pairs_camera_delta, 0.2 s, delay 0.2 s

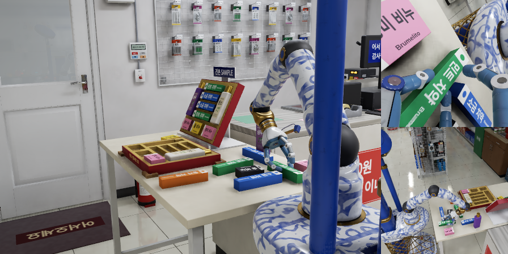R 328 133 1263, 27 81 -52, -71 -20 -68, 44, tips 0 -26 146, 34 20 147, -20 14 146. Base. Camera 436, -3 -98 -20

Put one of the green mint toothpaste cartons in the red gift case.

position x=-3 y=-23 z=-3 rotation rx=+0.0 ry=+1.2 rz=+0.2 grip=-15 thumb thumb_x=+0 thumb_y=+9 thumb_z=-3 index index_x=+0 index_y=+0 index_z=+0 middle middle_x=+9 middle_y=-11 middle_z=-5 | base forward=+0 left=+0 turn_left=+0.0
